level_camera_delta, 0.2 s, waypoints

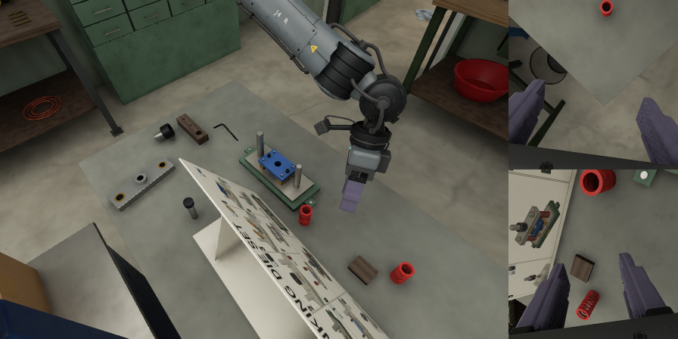R 172 502 306, -14 92 -38, 32 40 86, 52. L 402 320 160, -14 99 -8, 27 11 96, 94. Base. Camera 627, -4 79 61, 100 5 0

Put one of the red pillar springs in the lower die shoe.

R540510460500439532500 L500499500500500500500 B500499500
